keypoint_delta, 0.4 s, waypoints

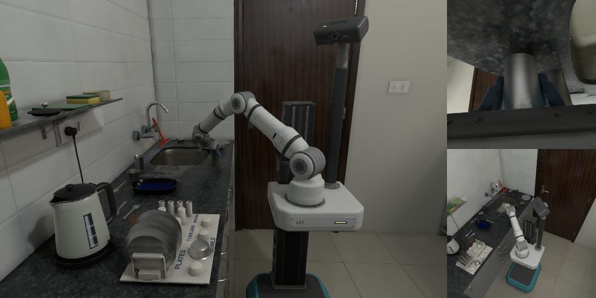R -60 525 1644, 36 75 55, -84 0 54, 51. Base. Camera 1419, 0 29 96, 100 2 0

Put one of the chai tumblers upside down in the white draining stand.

R503456423450551421453556407 B500500500
